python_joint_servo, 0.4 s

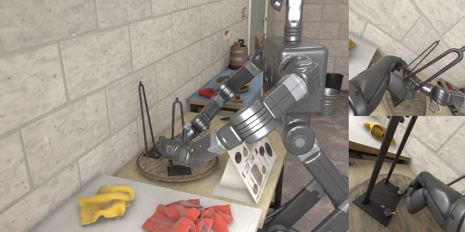R joints 40 29 -77 94 -5 -45 73, 487 -27 44, 26 18 -95, 91 29 31, 0, tips 21 44 80, 18 46 124, 6 44 75, -10 40 66, -22 39 60. L joints 81 54 -121 96 46 29 108, 452 105 218, -19 -95 -23, -98 19 4, 80, tips 15 1 124, 21 -94 125, 4 -94 126, -13 -95 122, -27 -95 107. Torso joints 331. Base. Camera 381 1360 818, 5 -93 -37, -100 -4 -4
right.servo_j([0.696, 0.509, -1.349, 1.644, -0.092, -0.782, 1.278])
right.gripper.move(0.000)
right.move_thumb(0.021, 0.044, 0.080)
right.move_index(0.018, 0.046, 0.124)
right.move_middle(0.006, 0.044, 0.075)
right.move_ring(-0.010, 0.040, 0.066)
right.move_little(-0.022, 0.039, 0.060)
left.servo_j([1.412, 0.938, -2.120, 1.683, 0.812, 0.510, 1.885])
left.gripper.move(0.080)
left.move_thumb(0.015, 0.001, 0.124)
left.move_index(0.021, -0.094, 0.125)
left.move_middle(0.004, -0.094, 0.126)
left.move_ring(-0.013, -0.095, 0.122)
left.move_little(-0.027, -0.095, 0.107)
torso.move(0.331)
base.move(0.000, 0.000, 0.000)

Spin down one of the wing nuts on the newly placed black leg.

right.servo_j([0.663, 0.498, -1.367, 1.704, -0.144, -0.850, 1.308])
right.move_thumb(0.022, 0.044, 0.081)
right.move_middle(0.006, 0.044, 0.074)
left.servo_j([1.412, 0.938, -2.121, 1.681, 0.811, 0.511, 1.886])
left.move_ring(-0.013, -0.094, 0.122)
